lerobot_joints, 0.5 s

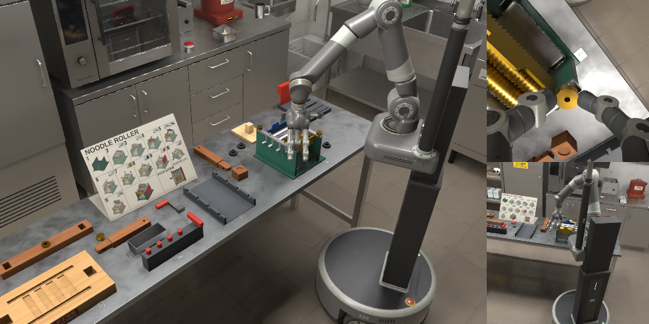R joints -11 15 18 124 -20 49 -93, 437 197 1024, 0 0 -100, -40 92 0, 20, tips 0 -23 176, 30 108 170, 0 20 177, -30 103 173. Torso joints 816. Base. Camera 1 1775 2115, 32 -74 -59, -92 -40 1
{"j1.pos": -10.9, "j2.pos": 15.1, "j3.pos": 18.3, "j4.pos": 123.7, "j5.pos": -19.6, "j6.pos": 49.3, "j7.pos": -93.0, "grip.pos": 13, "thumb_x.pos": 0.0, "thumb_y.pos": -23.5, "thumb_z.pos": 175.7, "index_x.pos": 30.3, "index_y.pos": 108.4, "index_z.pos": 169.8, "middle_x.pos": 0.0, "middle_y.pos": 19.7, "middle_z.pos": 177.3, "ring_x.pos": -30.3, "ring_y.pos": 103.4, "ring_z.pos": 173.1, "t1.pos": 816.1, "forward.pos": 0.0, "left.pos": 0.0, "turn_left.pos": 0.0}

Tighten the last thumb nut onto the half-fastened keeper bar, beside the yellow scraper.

{"j1.pos": -19.4, "j2.pos": 14.3, "j3.pos": 9.1, "j4.pos": 124.0, "j5.pos": -15.9, "j6.pos": 48.5, "j7.pos": -37.8, "grip.pos": 4, "thumb_x.pos": 0.0, "thumb_y.pos": -20.6, "thumb_z.pos": 174.7, "index_x.pos": 30.3, "index_y.pos": 104.4, "index_z.pos": 171.8, "middle_x.pos": 0.0, "middle_y.pos": 16.2, "middle_z.pos": 176.4, "ring_x.pos": -30.3, "ring_y.pos": 112.4, "ring_z.pos": 166.6, "t1.pos": 816.0, "forward.pos": 0.0, "left.pos": 0.0, "turn_left.pos": 0.0}
